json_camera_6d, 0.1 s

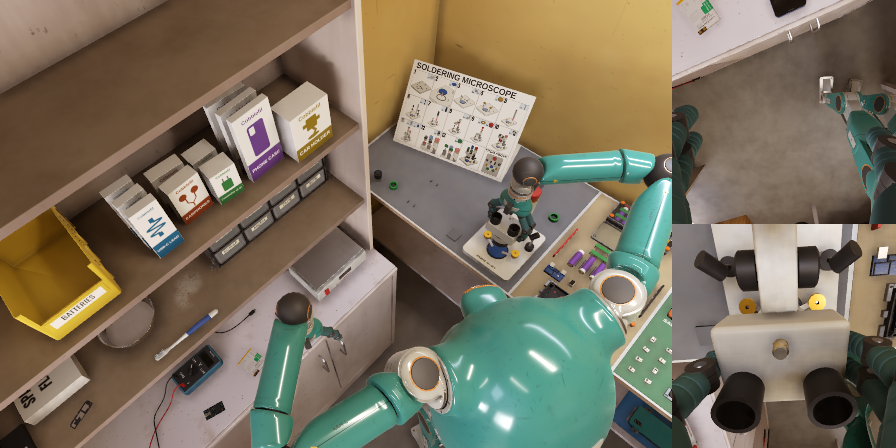R 489 3 1367, 7 57 82, 68 57 -46, 85, tips 0 -53 146, 12 50 147, -12 50 147. L -65 304 1181, 9 54 83, 94 -33 11, 126, tips 0 75 145, 12 -74 147, -12 -74 147. Base. Camera 1350, -9 -54 -84
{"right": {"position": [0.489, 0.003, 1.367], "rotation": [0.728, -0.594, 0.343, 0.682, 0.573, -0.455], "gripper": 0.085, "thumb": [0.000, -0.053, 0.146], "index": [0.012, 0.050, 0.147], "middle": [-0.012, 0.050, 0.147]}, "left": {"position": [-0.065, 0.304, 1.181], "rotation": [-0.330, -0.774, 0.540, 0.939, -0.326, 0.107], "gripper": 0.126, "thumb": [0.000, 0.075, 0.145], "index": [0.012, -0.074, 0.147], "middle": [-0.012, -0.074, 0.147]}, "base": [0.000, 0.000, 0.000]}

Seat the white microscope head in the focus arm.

{"right": {"position": [0.490, 0.005, 1.369], "rotation": [0.727, -0.594, 0.343, 0.682, 0.573, -0.455], "gripper": 0.071, "thumb": [0.000, -0.017, 0.140], "index": [0.012, 0.021, 0.143], "middle": [-0.012, 0.021, 0.144]}, "left": {"position": [-0.065, 0.304, 1.181], "rotation": [-0.330, -0.774, 0.540, 0.939, -0.326, 0.107], "gripper": 0.126, "thumb": [0.000, 0.075, 0.145], "index": [0.012, -0.074, 0.147], "middle": [-0.012, -0.074, 0.147]}, "base": [0.000, 0.000, 0.000]}
